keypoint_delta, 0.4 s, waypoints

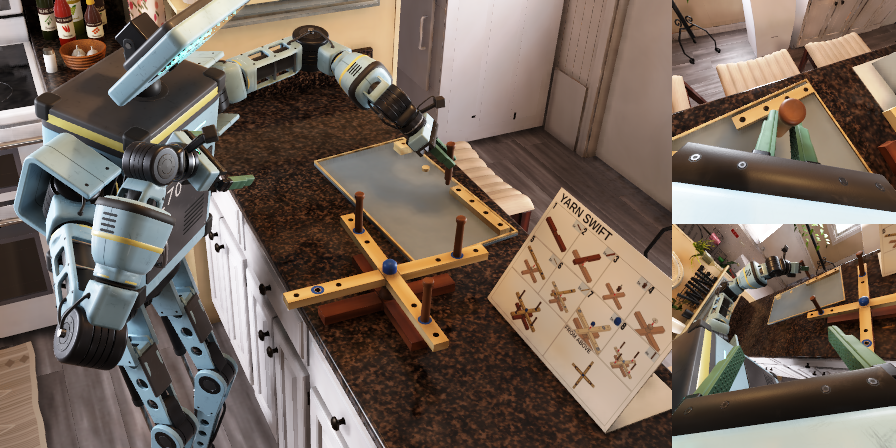R -199 799 1339, 51 40 76, 66 39 -65, 110. L 292 1047 1755, 71 69 -12, -19 3 -98, 17. Base. Camera 1209, 0 58 82, 100 -1 0

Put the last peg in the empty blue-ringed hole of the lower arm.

R500500500 L436457404472500457479501419 B500500500
